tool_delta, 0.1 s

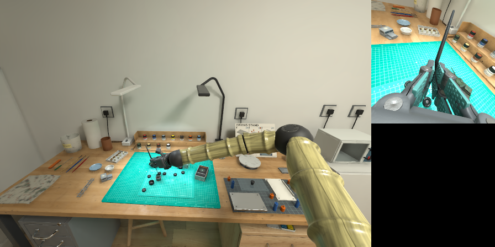R -192 556 731, -67 51 54, 63 -1 78, 7. Base. Camera 646, 0 38 93, 100 0 0

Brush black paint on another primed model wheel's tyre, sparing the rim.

R499500499500500500493 B500500500
